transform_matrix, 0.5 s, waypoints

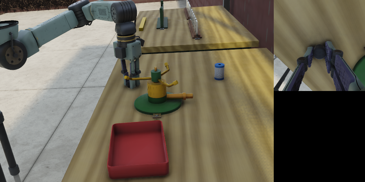R 624 -200 21, 0 0 -100, 52 -85 0, 26. Base. Camera 339 -1166 431, 28 87 -41, 94 -34 -8
matrix: 0.853 0.521 0.000 0.624 0.521 -0.853 -0.001 -0.200 -0.001 0.001 -1.000 0.021; gripper: 0.026
base: 0.000 0.000 0.000

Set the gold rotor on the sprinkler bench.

matrix: 0.853 0.522 -0.001 0.624 0.522 -0.853 -0.001 -0.200 -0.002 0.000 -1.000 0.020; gripper: 0.040
